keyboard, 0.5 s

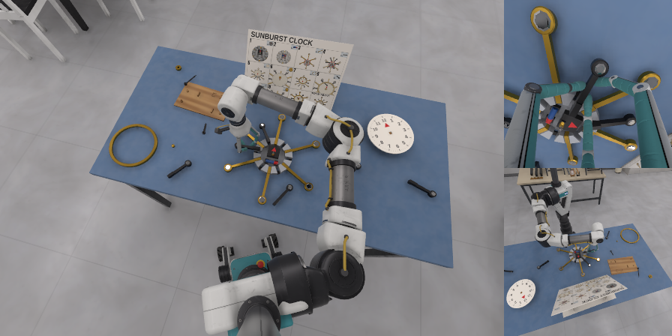R -25 898 444, 13 99 -3, 27 -1 96, 18, tips 0 -10 197, 16 8 199, -16 9 200. Base. Camera 1754, 0 93 36, 100 0 0

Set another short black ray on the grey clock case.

> l1 x15
